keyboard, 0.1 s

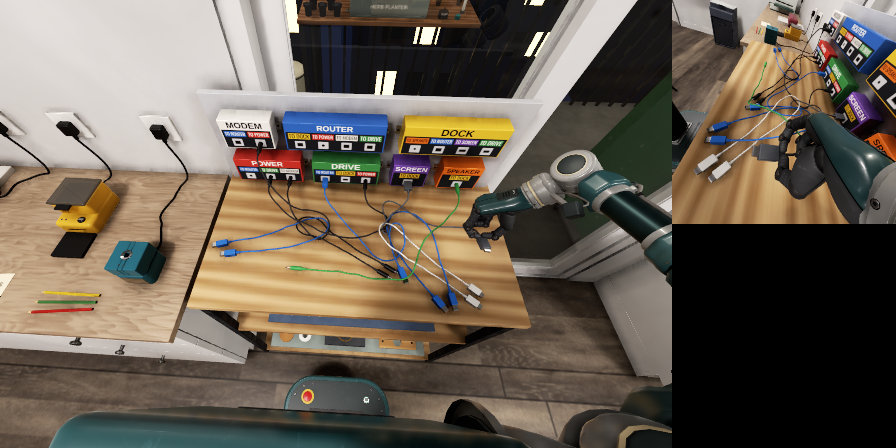R 336 572 325, -10 95 -31, -93 2 36, 0, tips 17 37 107, 23 52 108, 7 45 62, -10 43 56, -22 42 50. Base. Head 3 57. Camera 665, 0 84 54, 100 0 0

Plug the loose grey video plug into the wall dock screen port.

> r4 w1 e4
